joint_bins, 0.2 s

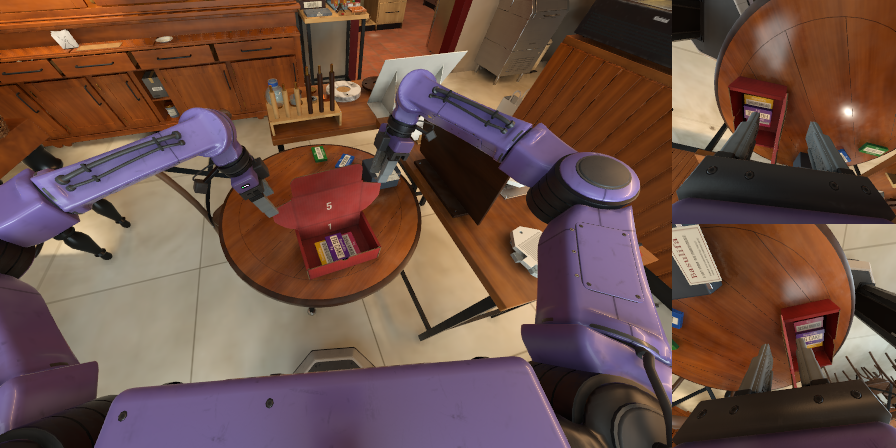R joints 101 32 81 67 -30 -107 -37, 595 -161 220, -12 25 -96, -96 -26 5, 34. L joints 103 49 82 102 -45 -92 4, 511 140 221, 3 -28 -96, 96 26 -5, 66. Torso joints 719. Base. Head -4 55. Camera 122 -5 658, 57 -4 -82, -7 -100 0

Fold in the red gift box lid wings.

127 131 128 134 123 134 127 93 127 128 128 129 125 130 128 178 128 128 128 128 128 128
